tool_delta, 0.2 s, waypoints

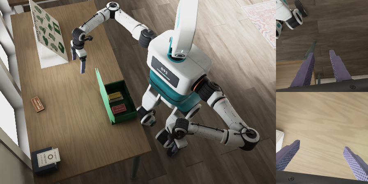R -309 1385 1058, -13 99 -9, 53 -1 -85, 116. L 266 1362 510, 0 100 0, 37 0 -93, 40. Base. Camera 1514, 5 85 53, 100 -6 0

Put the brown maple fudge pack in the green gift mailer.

R437501516501487498508 L500500500
